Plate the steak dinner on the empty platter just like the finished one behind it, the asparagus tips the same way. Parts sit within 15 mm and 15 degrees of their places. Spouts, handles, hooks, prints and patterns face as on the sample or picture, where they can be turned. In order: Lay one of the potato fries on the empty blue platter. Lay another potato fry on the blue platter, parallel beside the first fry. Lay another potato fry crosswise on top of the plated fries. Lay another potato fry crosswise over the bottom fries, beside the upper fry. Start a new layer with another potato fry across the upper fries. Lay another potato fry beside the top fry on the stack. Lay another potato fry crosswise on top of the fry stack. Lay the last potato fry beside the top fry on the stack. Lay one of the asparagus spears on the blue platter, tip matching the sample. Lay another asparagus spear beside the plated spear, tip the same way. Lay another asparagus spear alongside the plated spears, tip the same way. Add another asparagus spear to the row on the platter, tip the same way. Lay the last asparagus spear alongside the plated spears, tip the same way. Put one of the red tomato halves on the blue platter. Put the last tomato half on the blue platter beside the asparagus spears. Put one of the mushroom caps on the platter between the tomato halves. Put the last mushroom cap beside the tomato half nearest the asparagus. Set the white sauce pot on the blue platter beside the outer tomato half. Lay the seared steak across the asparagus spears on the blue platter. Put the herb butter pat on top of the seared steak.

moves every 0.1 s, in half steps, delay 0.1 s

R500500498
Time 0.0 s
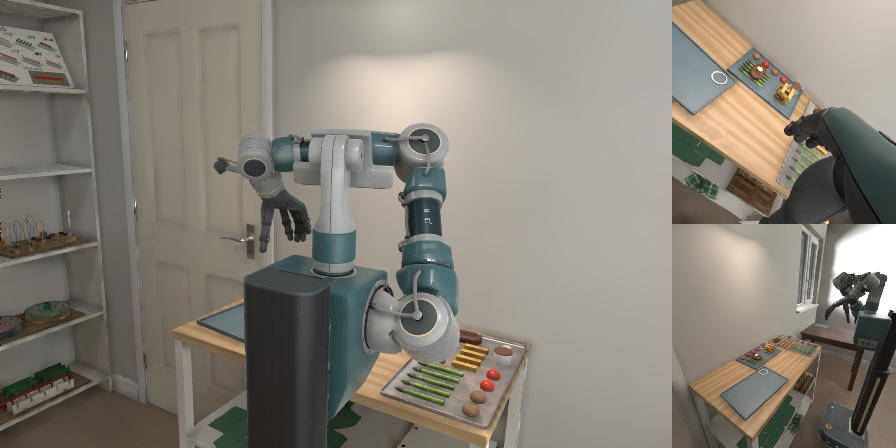C513 R470572519501600500546500589096t515488623i521606624m504606625r487607622l472604602e541520493

R500494498
R500480498e500482500
R500462498e500464500
R497452497e500452500
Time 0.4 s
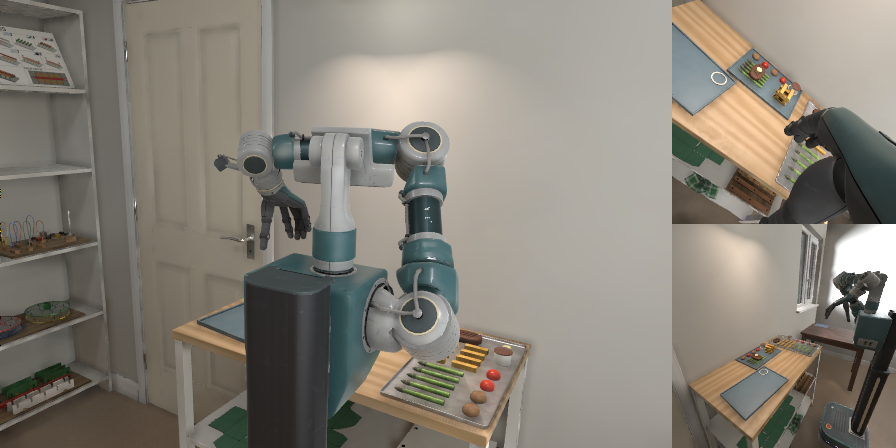C513 R470569519501600500545500589096t515488623i521606624m504606625r487607622l472604602e541519493

R497456497e500454500
R498466499e500462502
R500482498
R500496498
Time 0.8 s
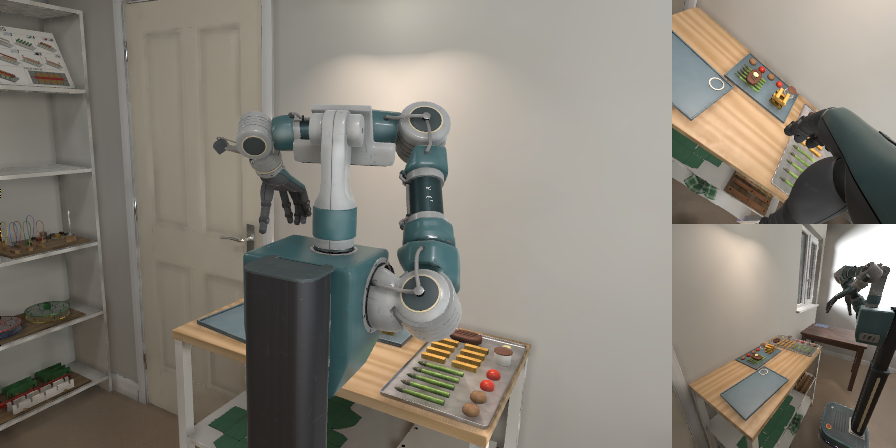C513 R470562519501600500546500589096t515488623i521606624m504606625r487607622l472604602e541510493

hold
hold
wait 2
B502503506
B504508517
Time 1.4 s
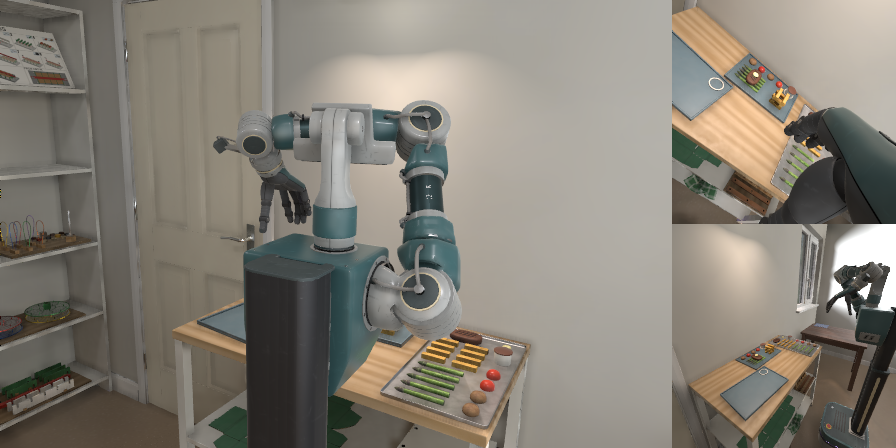C513 R470561519501600500546500589096t515488623i521606624m504606625r487607622l472604602e541510493

B508515531
B511521544
B513527555
B515532565
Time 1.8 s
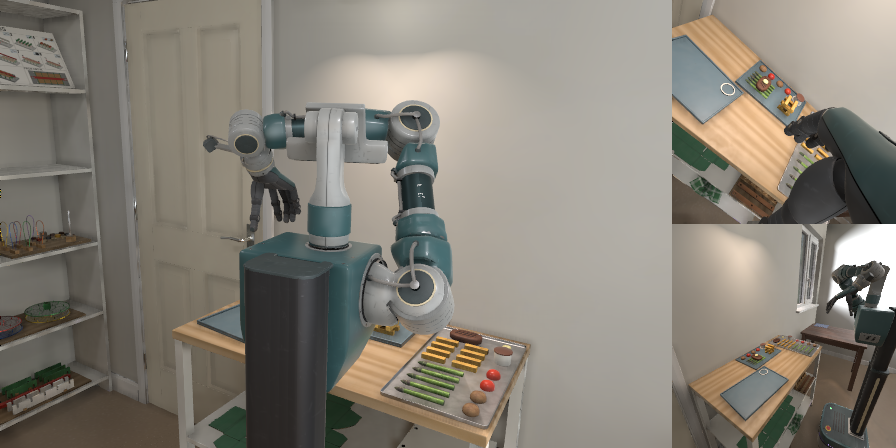C513 R462561521500600500539500592096t515488623i521606624m504606625r487607622l472604602e534510501

B517536573
B518538579
B518540583
B518541584
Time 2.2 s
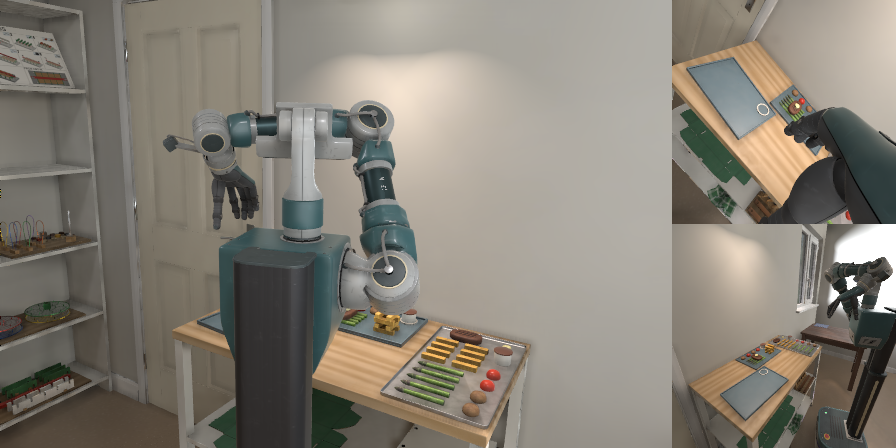C513 R438561525501600500520500598096t515488623i521606624m504606625r487607622l472604602e513510519

B518541583
B518539581
B517536576
B516533569
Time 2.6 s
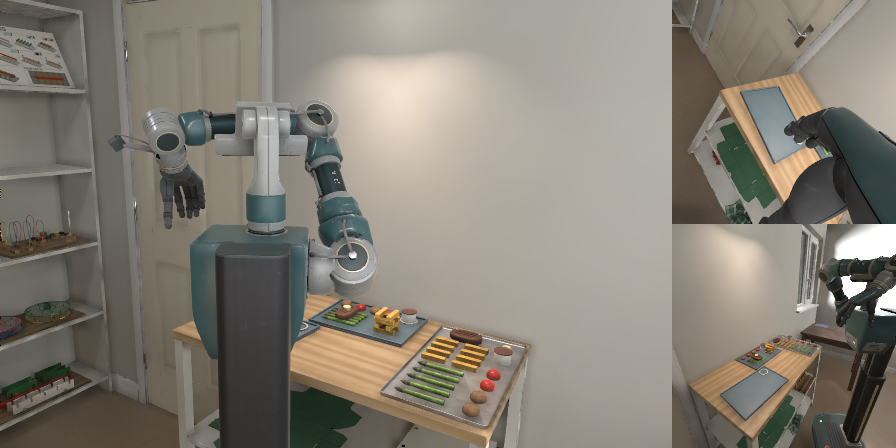C513 R408561523501600500497500600096t515488623i521606624m504606625r487607622l472604602e483509535

B514529560
B512524550
B509518539
B506512526
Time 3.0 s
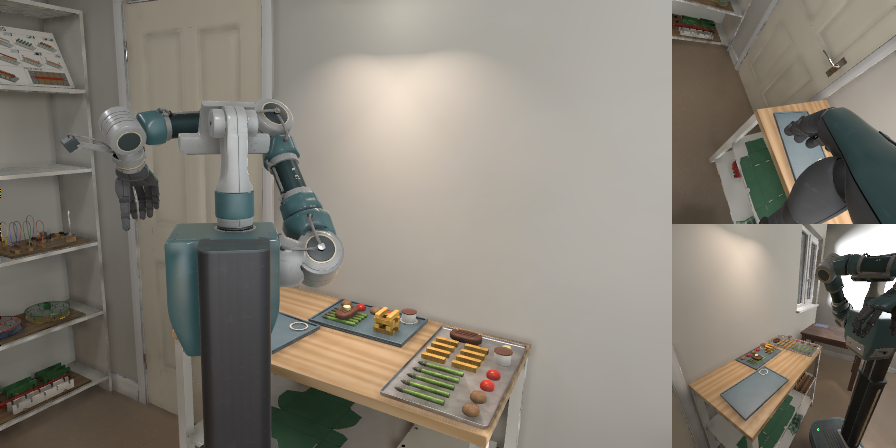C513 R387561517501600501480500598096t515488623i521606624m504606625r487607622l472604602e459509542

B503506512
hold
hold
hold
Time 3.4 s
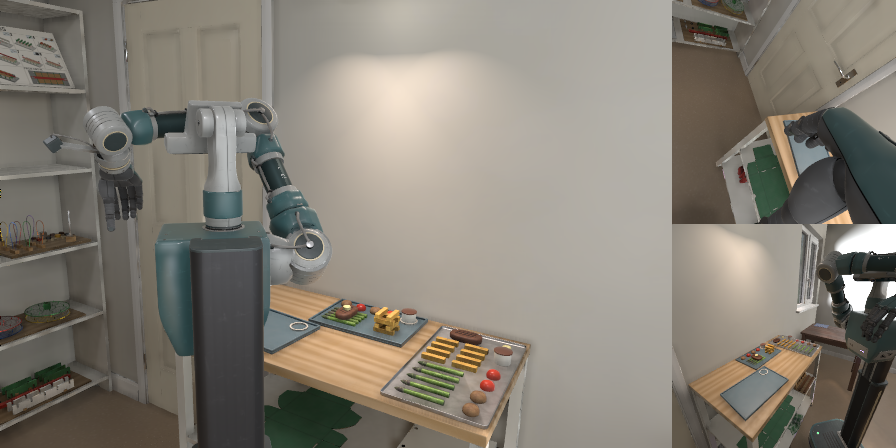C513 R382561515501600501475500597096t515488623i521606624m504606625r487607622l472604602e453509543

hold
hold
hold
hold
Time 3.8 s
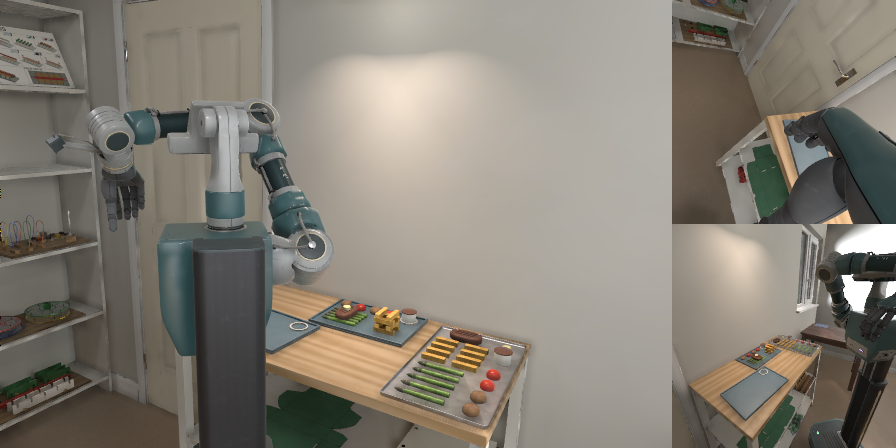C513 R382561515501600501475500597096t515488623i521606624m504606625r487607622l472604602e453510543

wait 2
Ri501500500r500495501
Rm501500500r500472499l501485506
Ri502500500m502500500r501440477l505454502
Rr502441452l507436478
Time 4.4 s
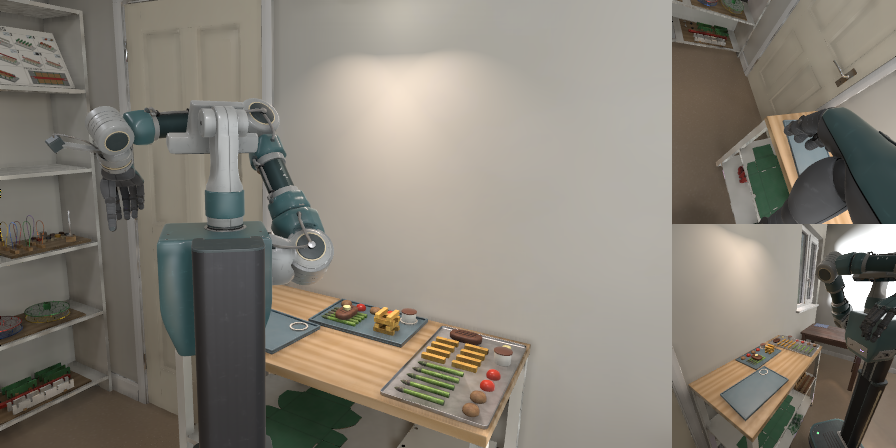C513 R382561515501600501475500597096t515488623i522605624m504606625r487598623l472602604e453510543

Rr504464447l506451454
Rr502491466l504479458
Rl501499476
Rr500501497l501501495
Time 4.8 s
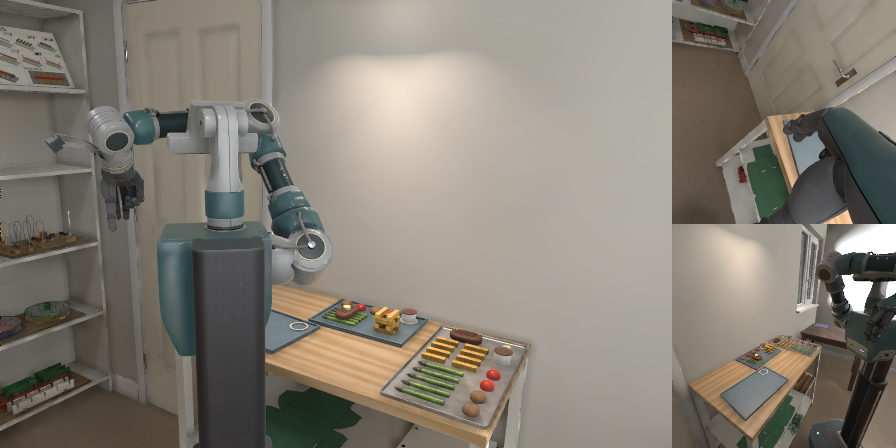C513 R382561515501600501475500597096t515488623i523606624m506606625r490540570l478537568e453510543

R507500503t500504501i501493501m500496500r500500499l501501497
R520500514t500510501i501487501m500490500r500500499e529486501
R540500532500502500500t500511501i500486501m500488500e562472500
R567498550500504500500t500512500i500488500m500488500e594468507
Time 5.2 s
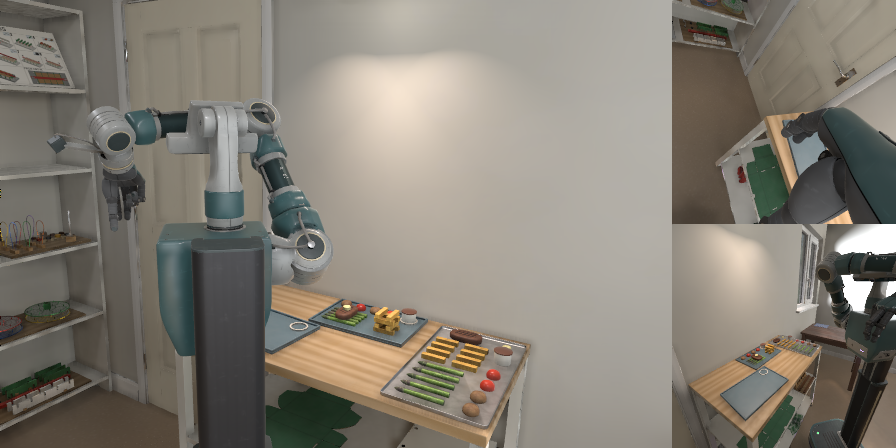C513 R383561516501600501475500597094t515492624i524598625m506602625r490540566l479539561e455509544

R590498568500506500500t500512500i500489500m500488500e613484527
R607498580500506500500t500513500i500489500m500488500e633490527
R614500584500508500500t500514500i500489500m500488500e641504531
R617500582500508500500t500512500i500488500m501488500e639520534
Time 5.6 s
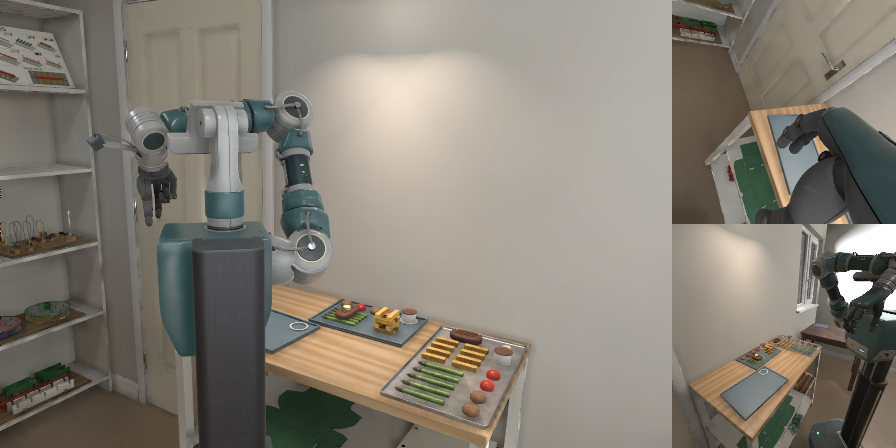C513 R399561529501600500478500598063t515507624i524583626m506587625r490540566l479539560e476505547

R617502578500508500500t500510500i500488500m501488500
R618502575500510500500t500509500i500494500m500488500
R620502573502510500500t500509500i500494500m500495500
R621504569502512500500t500503500m500495500
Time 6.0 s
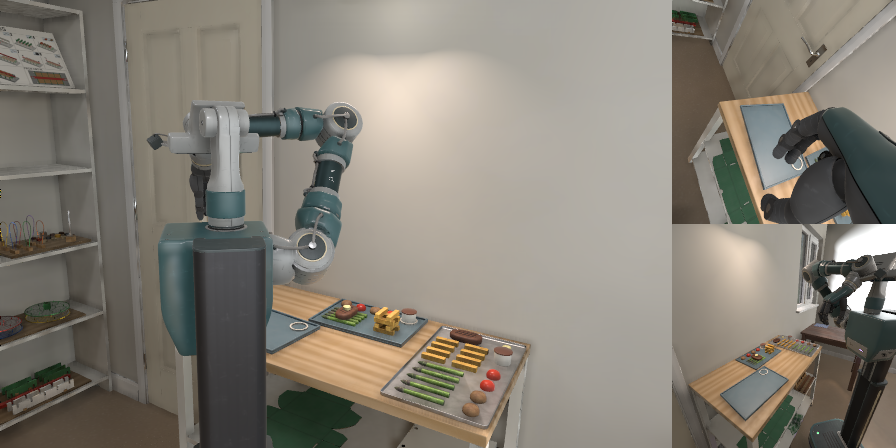C513 R423561546500600500484500599036t515520624i524570626m507572625r490540566l479539560e504511554

R620504567501512498500t500503500m500497500e634570492
R622506564500512498500i500498499m500497499l500500499
R623508562502512500500t501511497i499494498m500494498r500500498l500500498
R627510559502512500500t500502500i499500500m500499500r500501500l500500499
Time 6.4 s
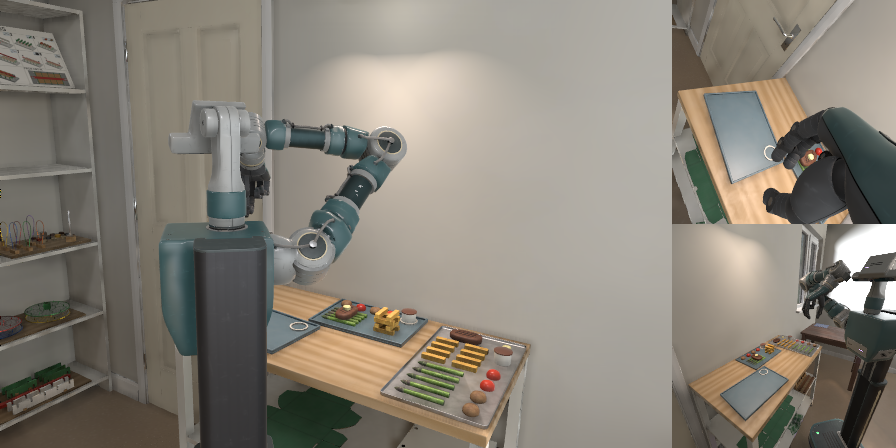C513 R449562560500600500492500600027t515525624i524566625m506567625r490540566l479539560e531525553

R628512557502512500500t500506499i500498500m500497500r500500499
R628512555502514500500t499496501i501503501m500502501r500500501l500500501e597598441
R629514550502514500500e585596431
R630516546501514498500
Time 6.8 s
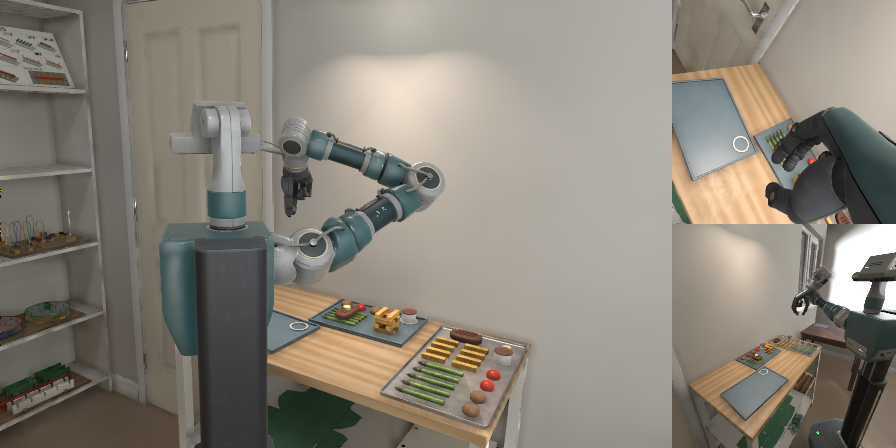C513 R471565571499600500500500600019t515531624i523564625m506564625r490540565l479539559e553545545

R631520544501514498500i500501500
R631522542502514500500m500501500
R632524539502514500500
R633526535502514500500
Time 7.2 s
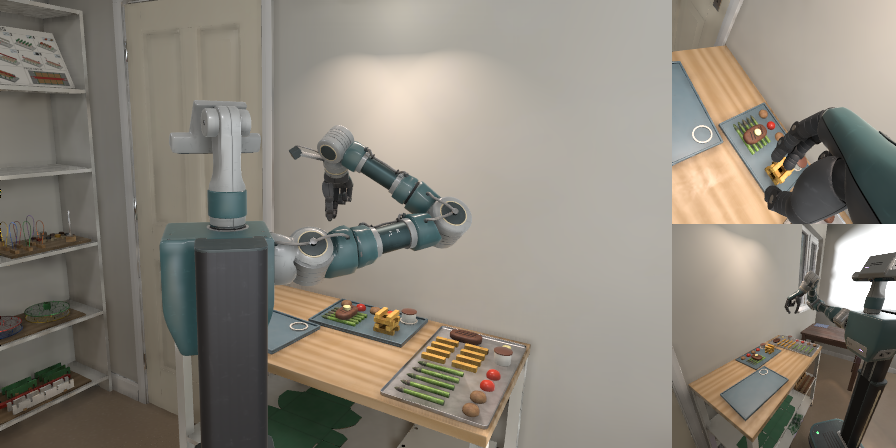C513 R502569582500600500511500599024t515527624i524566625m506566625r490540566l478539560e565564531

R634530531502514500500
R634532529502514500500
R633536527502514500500e510556436
R633540523502514500500e505552443
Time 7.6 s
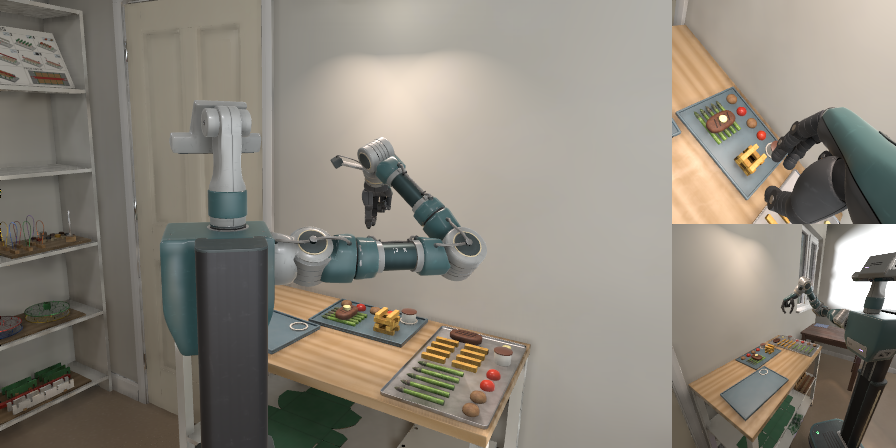C513 R529576588499600499520501598024t515527624i524566625m507566625r490540566l478539560e570577517

R632546519502514500500e502546446
R631552517501514498500e500538449
R629556515503514497500e499532451
R626562512504514499500e497530460
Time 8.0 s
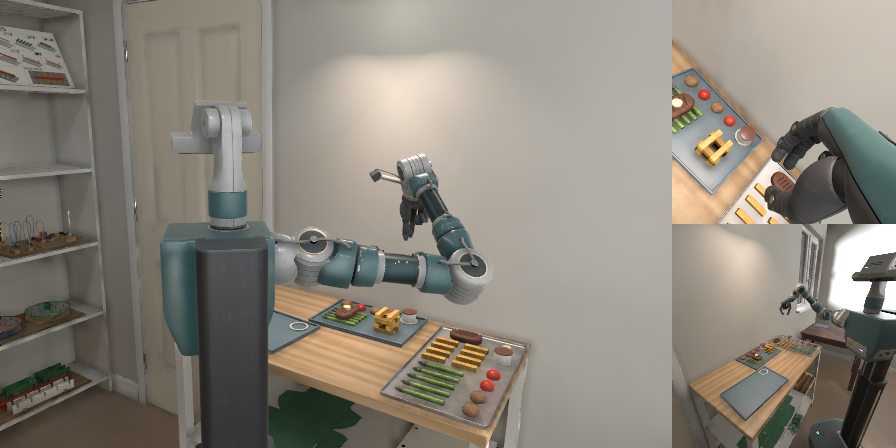C513 R556585592499600499529501596024t515527624i524566625m507566625r490540566l478539560e571586506

R623570508502514500500e496526466
R619576507502512500500e496522472
R612584505502512500500
R604592505502512500500
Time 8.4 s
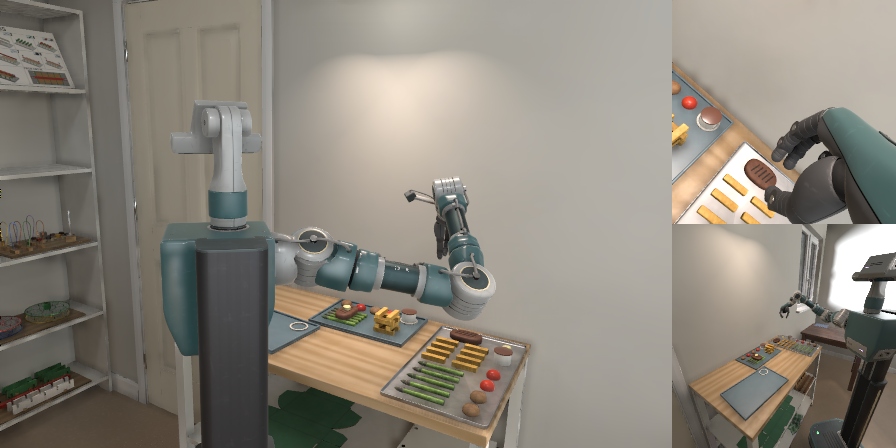C513 R578597594499600499536501593024t515527624i524566625m507566625r490540566l478539560e570591499

R595602503502512500500
R587610503501510498500e496516491
R574618501501510498500e495520497
R560626503502510500500
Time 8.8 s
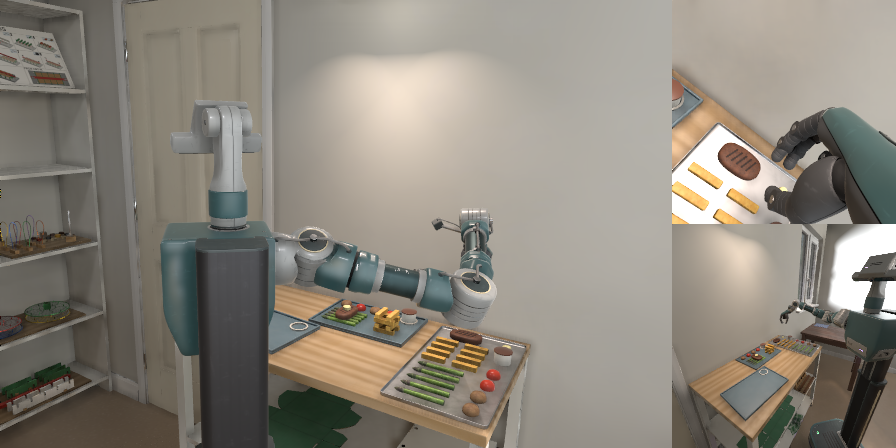C513 R601620593499600499544501590024t515527624i524566625m507566625r490540566l478539560e569594495

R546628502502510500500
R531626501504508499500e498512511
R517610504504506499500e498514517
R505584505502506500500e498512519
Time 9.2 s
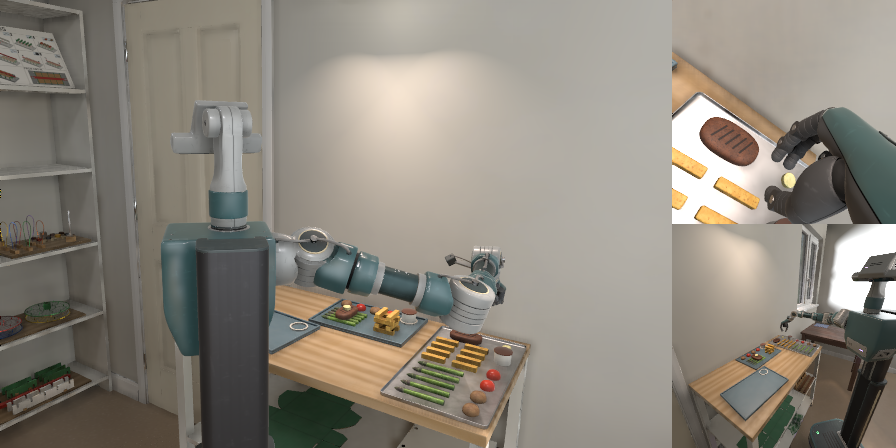C513 R612646593499600499549501587024t515527624i524566625m507566625r490540566l478539560e569597495

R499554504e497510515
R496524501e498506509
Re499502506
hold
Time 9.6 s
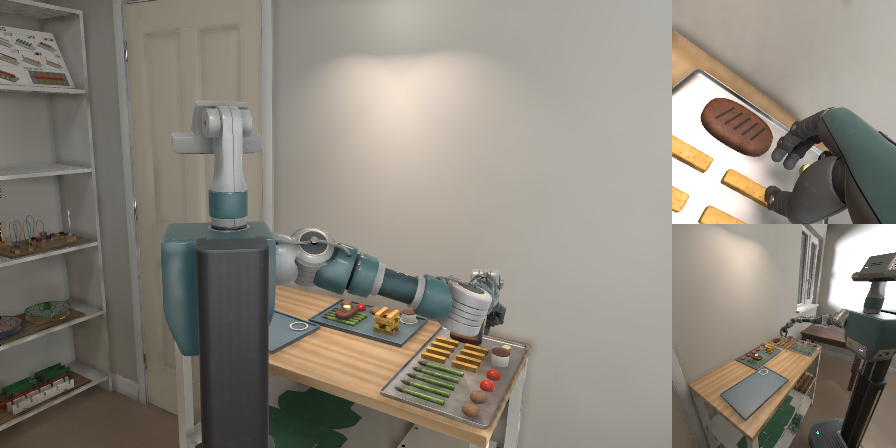C513 R613659593500600500551500586024t515527624i524566625m507566625r490540566l478539560e568599497

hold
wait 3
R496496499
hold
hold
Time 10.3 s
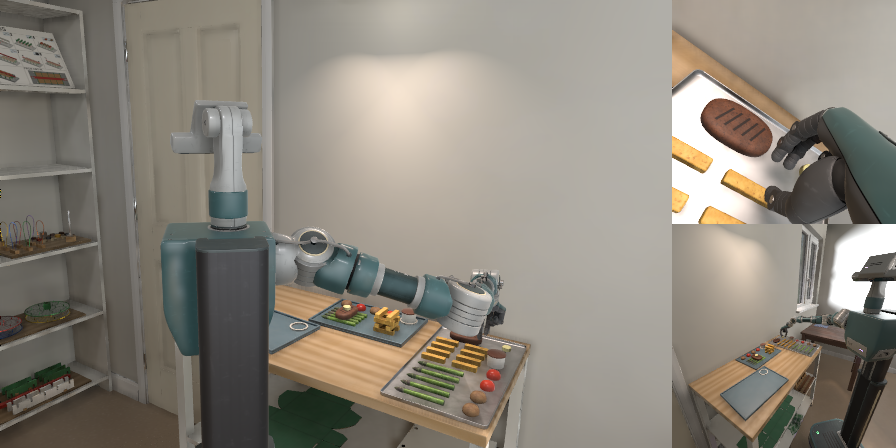C513 R613658594500600500551500586024t515527624i524566625m507566625r490540566l478539560e568599497

hold
R495500497
R494502493
R494506491
R494506491
R492508492
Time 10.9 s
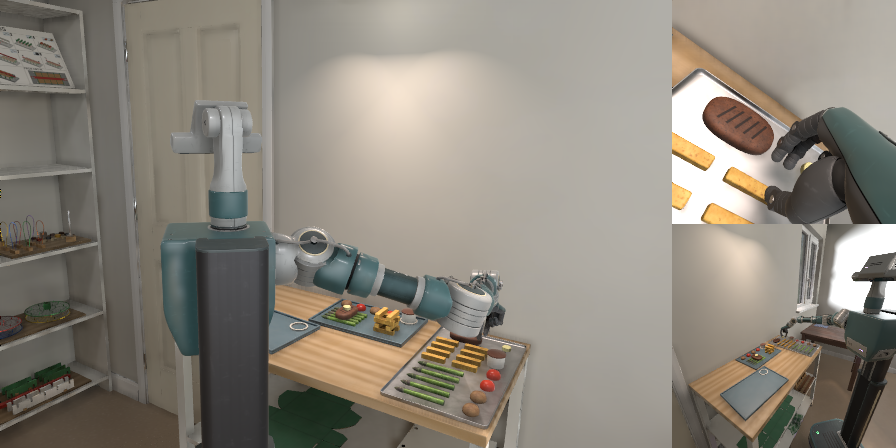C513 R613659593500600500551500586024t515527624i524566625m507566625r490540566l478539560e568599496

R492506492
R494508491
R497508495
R497510497
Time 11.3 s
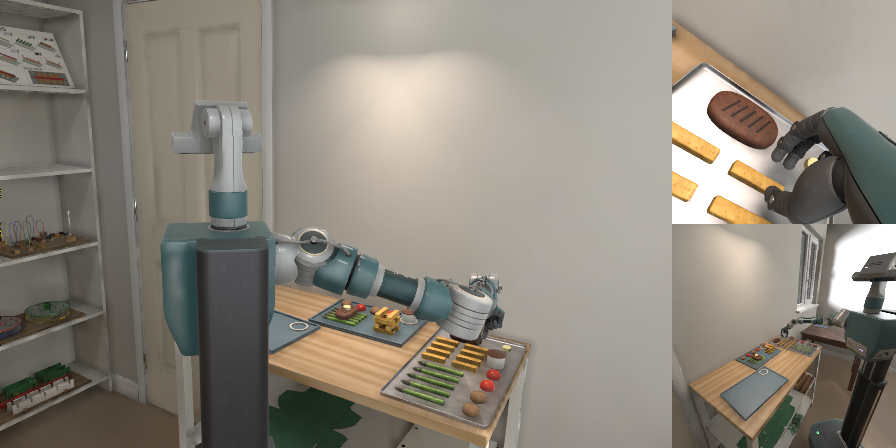C513 R612661591500600500551500586024t515527624i524566625m507566625r490540566l478539560e568600494

R496510499
R496510499
R498510499
R498510499
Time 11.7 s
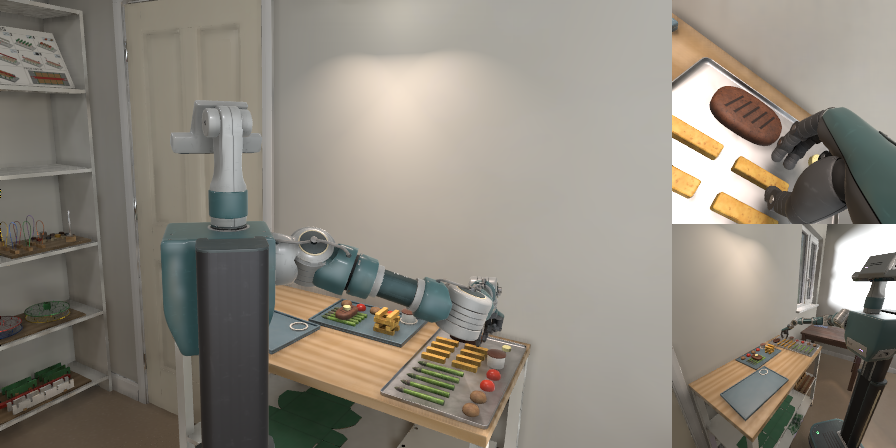C513 R612663591500600500551500586024t515527624i524566625m507566625r490540566l478539560e568600494

R498512499
R496510499
R496510499
R496510499
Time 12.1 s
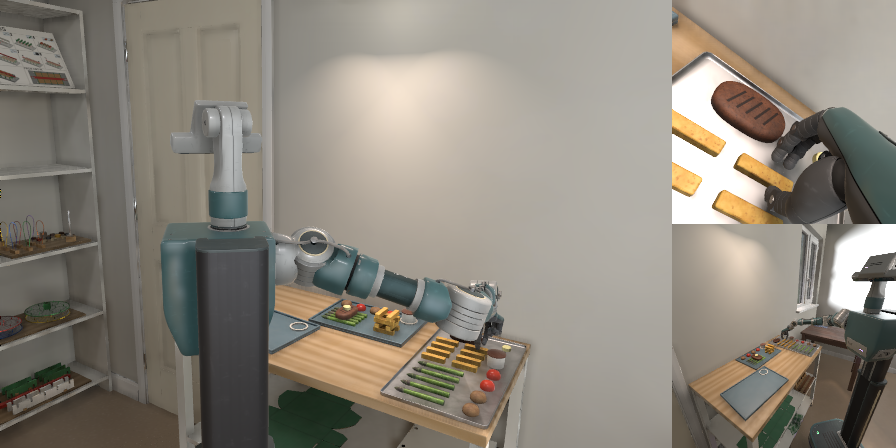C513 R612666591500600500551500586024t515527624i524566625m507566625r490540566l478539560e567601495

R498512499
R498510499
R498510499
R498510499
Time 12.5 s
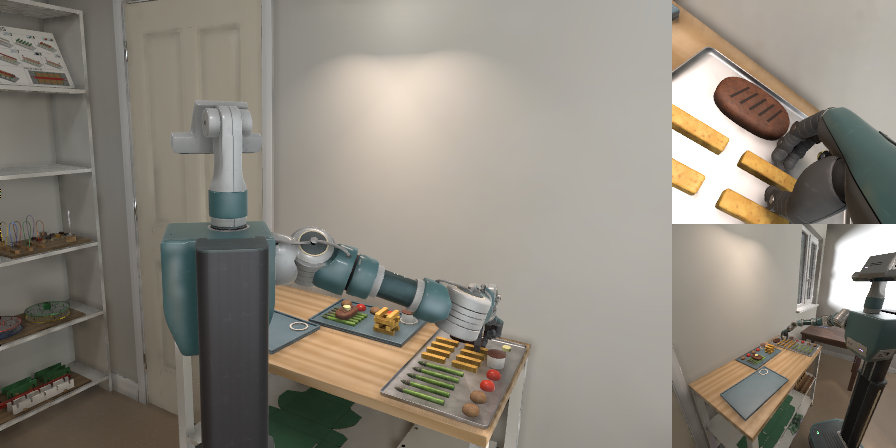C513 R612668591500600500551500586024t515527624i524566625m507566625r490540566l478539560e567601495

R498510500
R500510500
R498498499
R497498497
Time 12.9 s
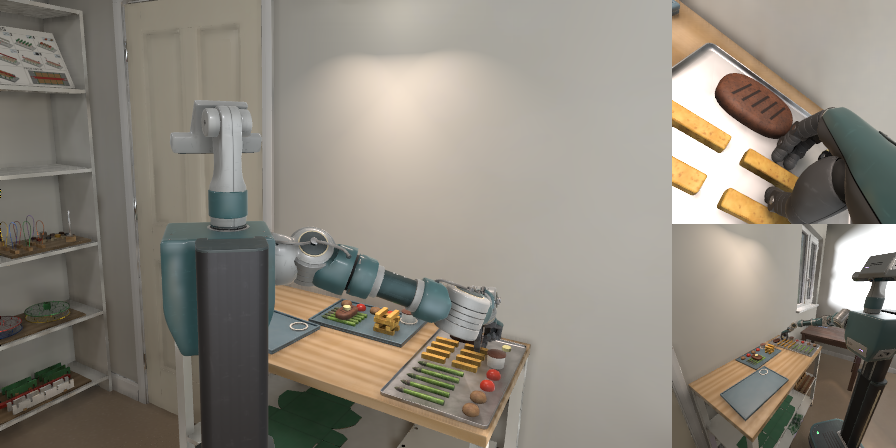C513 R612670591500600500550500586025t514526624i524566625m506566625r490540566l478539560e567601496

hold
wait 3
Ri500499500m500499500
Rt500504500i500496500m500495500
hold
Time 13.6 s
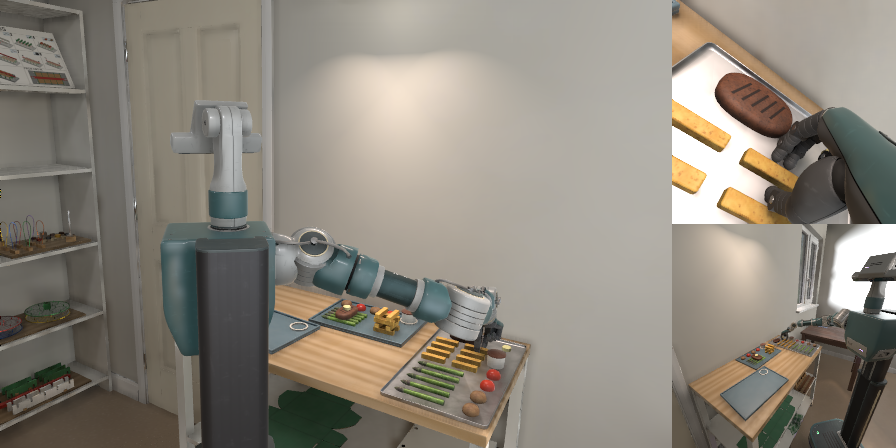C513 R612670591500600500551500586024t515527624i524566625m506566625r490540566l478539560e567601496

Ri500495500m500495500
Rt500503500i500495500m500495500
Rt500503500i500495500m500495500
Rt500499500i500495500m500495500
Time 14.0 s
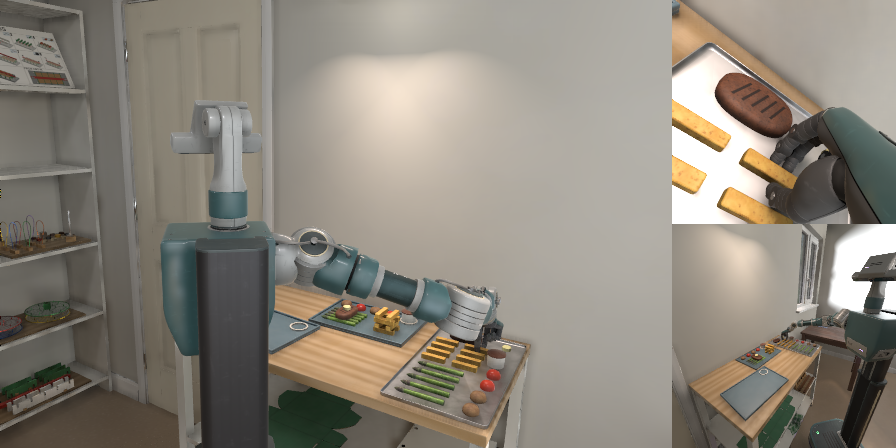C513 R612670591500600500550500586015t515531624i524561625m507560625r490540566l478539560e567601496

R498498499t500502499i499499499m500499499
Rt501507498i499498499m500498499r500500498l501500498
Rt501509498r500500497
Rl501500497
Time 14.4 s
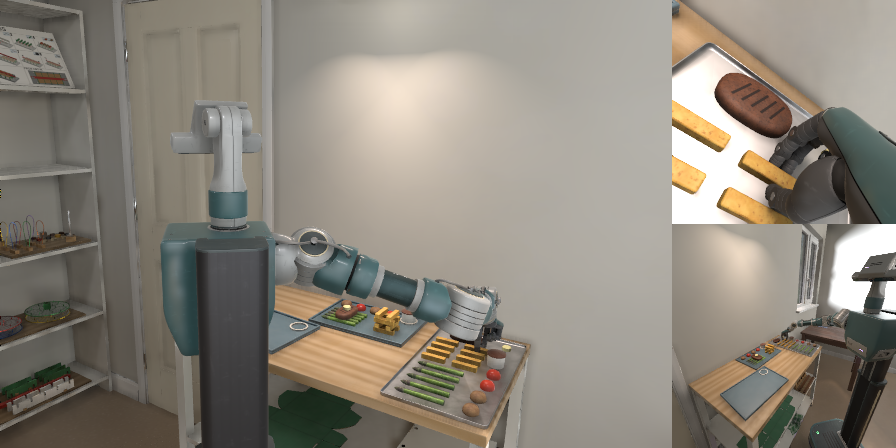C513 R612670591500600500551500586014t515530624i524559625m507559625r490540566l478539559e567601496

Ri500497499m499497499r500500497l501500497
Rr500500497
Rl500500498
Rr500500497l500500498
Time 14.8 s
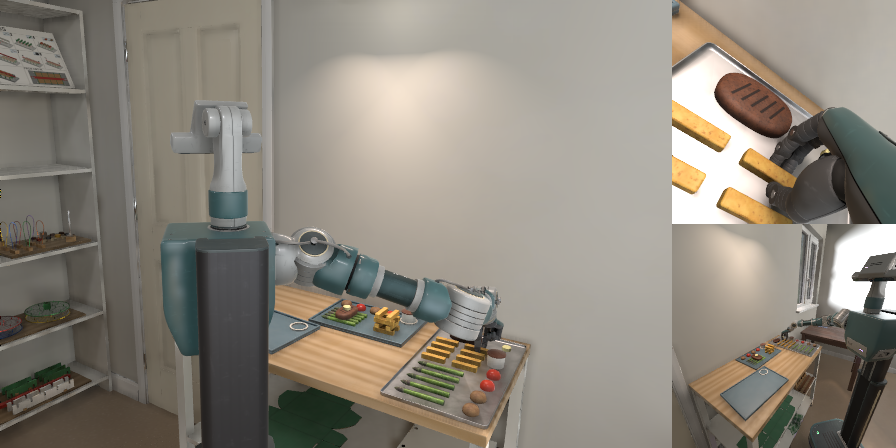C513 R612670591500600500551500586013t515532624i524559625m506559626r490540562l479539556e567601496

hold
R496492499
R496476499r500501499l500501499
R487456499
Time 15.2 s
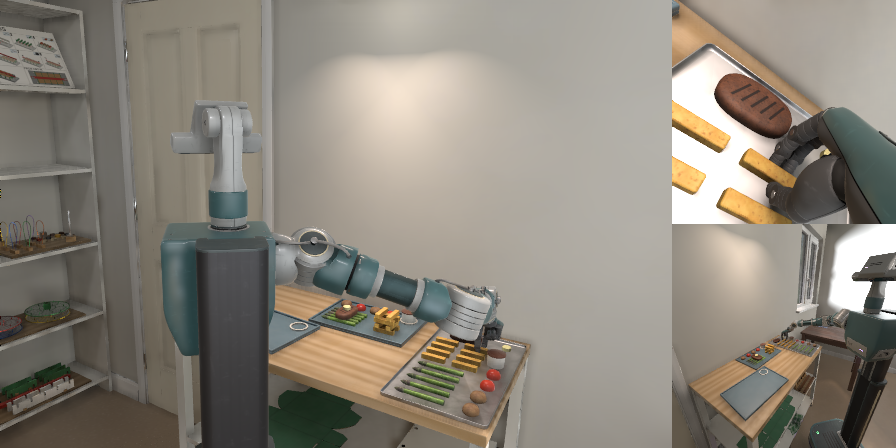C513 R612669591500600500551500586013t515532624i524559625m506559626r490540559l479539554e567601496

R461436499
R426432501r500501499l500501499e500496471
R390448505e496504472
R368470508498502500500e495508481
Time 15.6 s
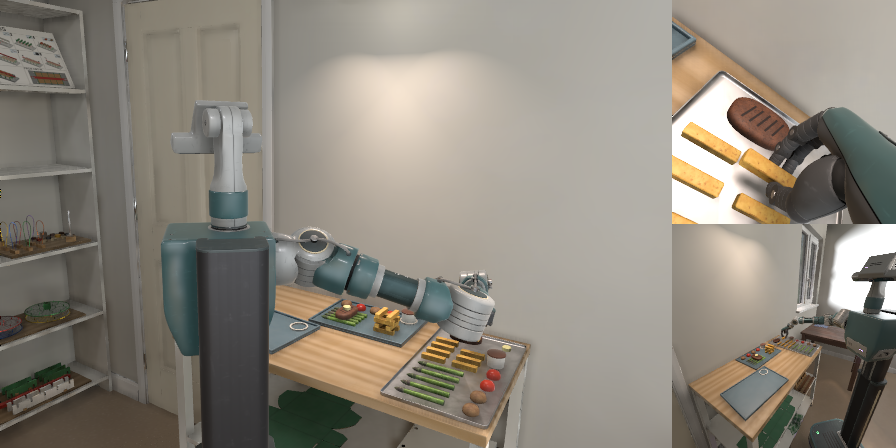C513 R603657591500600500551500586013t515532624i524559625m506559626r490541558l478541553e568599491

R359486510t500506499r499501499e496508493
R356496509499502502500e499506502
R356500509e500504516
R356500509499502502500e507488531
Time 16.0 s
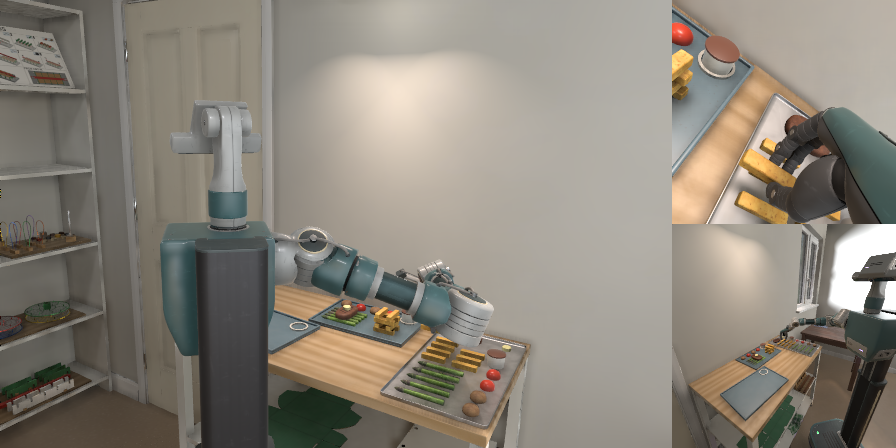C513 R575655593500600500552500585013t515531624i524559625m506559626r490542557l478541552e567601488

R359498510498502500500e518454553
R360498508498504500500e526416576
R360500508e520398604
R360500506498504500500e505406626
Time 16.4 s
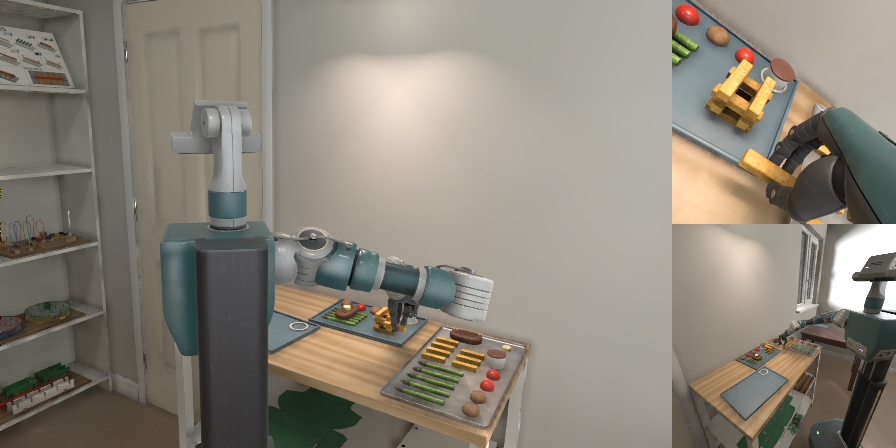C513 R551655595501600500554499584013t515531624i524559625m506559626r490542557l478541552e570593498

R358500508498504500500e489424638
R358498508e469444643
R358500508499504502500
R358500508498504500500
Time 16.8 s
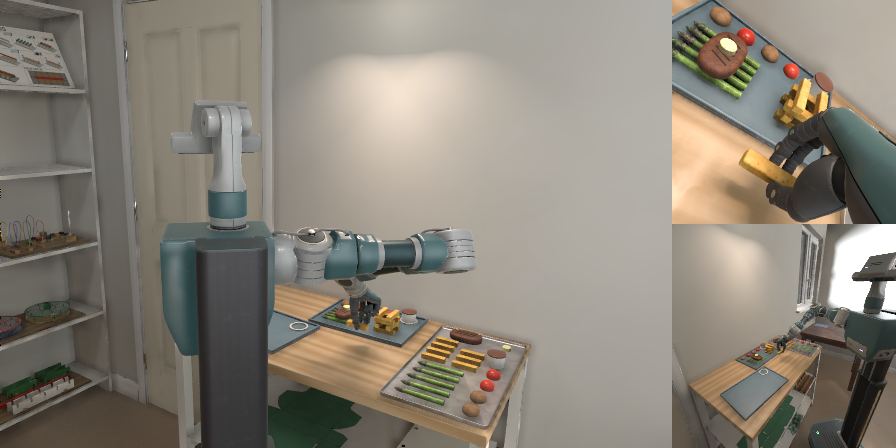C513 R519655598501600501555499583013t515531624i524559625m506559626r490542557l478541552e568577525

R358498508
R358498508500502500500e414514625
R360496508500502500500e402526611
R362500507498504500500e393522605
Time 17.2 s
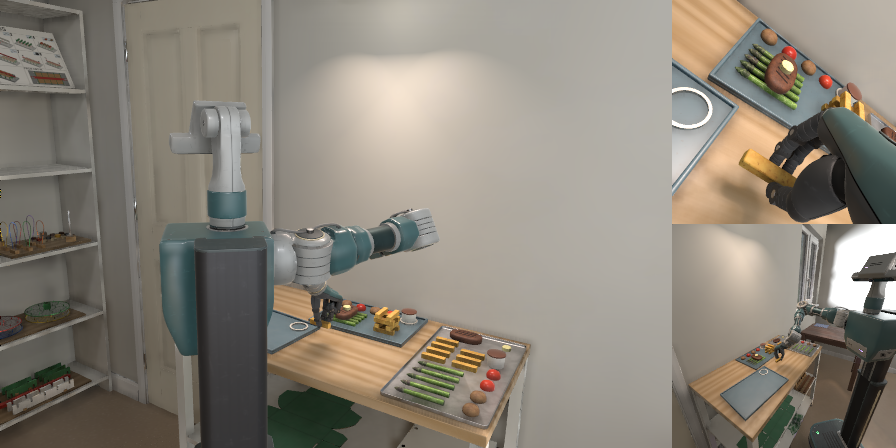C513 R491655600500600501557499582013t515531624i524559625m506559626r490542557l478541552e552571555

R361496510e379506598
R362504507e377514580
R372514507e381516564
R395526506500502500500
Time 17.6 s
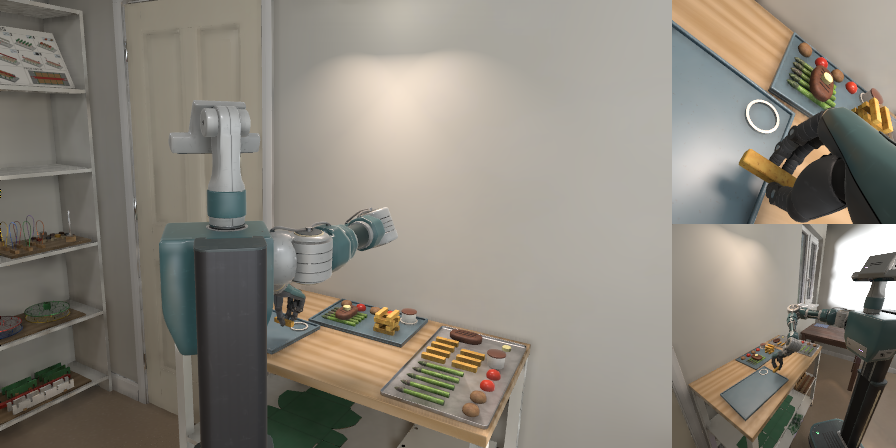C513 R463656602500600500558500581013t515531624i524559625m506559626r490542557l478541552e528575574

R431536504
R466536502
R490524500
hold
